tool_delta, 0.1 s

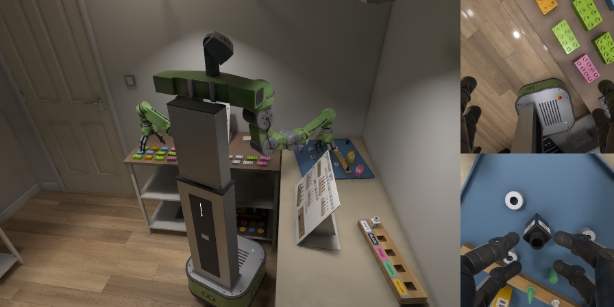R 525 951 1464, 4 100 3, -60 0 80, 36, tips 19 -26 147, 18 26 147, -18 26 146, -18 -26 146. L -542 896 1540, 0 100 0, 74 0 68, 126, tips 18 74 147, 18 -74 147, -18 -74 147, -18 74 147. Base. Camera 1061, -3 54 84, 100 5 0

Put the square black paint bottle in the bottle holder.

R500501509500500499496t500504500i500497500m500497500r500504500 L500500500 B500500500
